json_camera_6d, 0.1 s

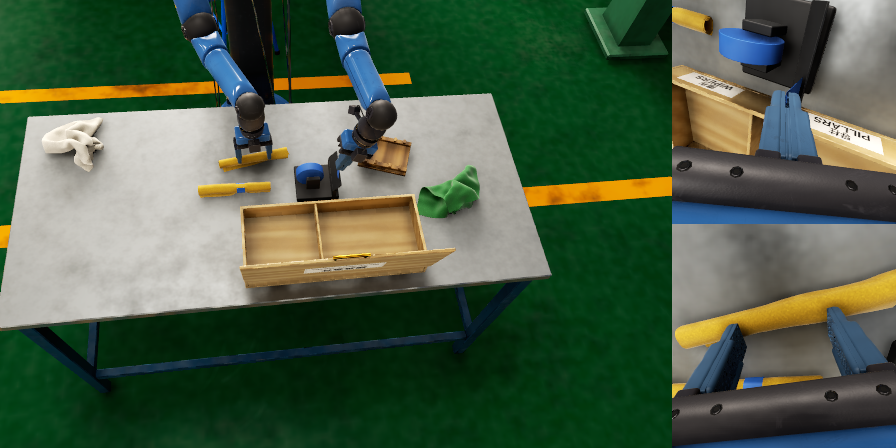R -246 -205 1710, -8 47 88, 97 -16 18, 78. L 14 -167 1589, -44 47 77, 89 12 44, 1. Base. Camera 2312, 8 -48 -88
{"right": {"position": [-0.246, -0.205, 1.710], "rotation": [-0.224, -0.865, 0.448, 0.971, -0.161, 0.175], "gripper": 0.078}, "left": {"position": [0.014, -0.167, 1.589], "rotation": [-0.113, -0.876, 0.468, 0.889, 0.122, 0.442], "gripper": 0.001}, "base": [0.000, 0.000, 0.000]}

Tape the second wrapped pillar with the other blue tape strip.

{"right": {"position": [-0.246, -0.204, 1.711], "rotation": [-0.225, -0.864, 0.450, 0.972, -0.163, 0.172], "gripper": 0.078}, "left": {"position": [0.015, -0.170, 1.582], "rotation": [-0.114, -0.877, 0.467, 0.894, 0.114, 0.433], "gripper": 0.000}, "base": [0.000, 0.000, 0.000]}
